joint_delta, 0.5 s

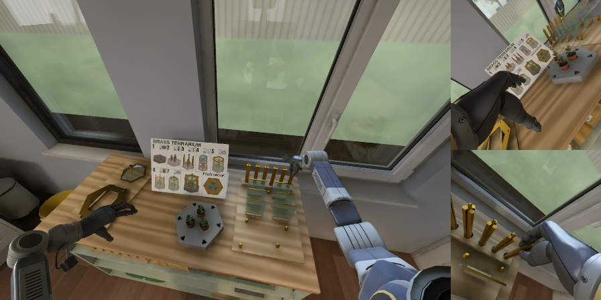R joints 38 50 -43 46 27 -51 7, 661 -409 147, 0 0 -100, 97 -25 0, 4, tips 15 36 124, 25 56 126, 6 55 125, -9 40 61, -21 40 55. L joints 86 23 -51 84 72 -82 -75, 446 353 174, 26 -22 -94, -72 60 -34, 96, tips 15 12 123, 21 -106 124, 4 -106 125, -13 -107 122, -28 -104 102. Torso joints 732. Base. Camera 118 -8 802, 75 -7 -65, -9 -100 0

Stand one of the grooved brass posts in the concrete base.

R522524489571508423521496t501512496i498493497m500495498r500501497l500501497 L501500500500500500500500 B500500500
